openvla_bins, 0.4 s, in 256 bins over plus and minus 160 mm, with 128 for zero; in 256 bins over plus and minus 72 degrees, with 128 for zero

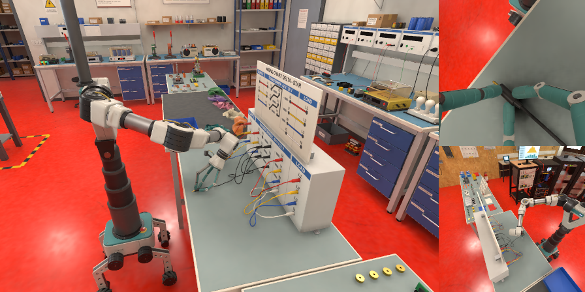R -103 222 1286, -54 83 15, 72 37 58, 15, tips 0 -22 200, 11 1 196, -10 1 196. Base. Camera 1619, -1 -88 -48

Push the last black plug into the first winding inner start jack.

129 120 125 128 128 127 0 128 128 128 128 128 128 128 128 128 128 128 128
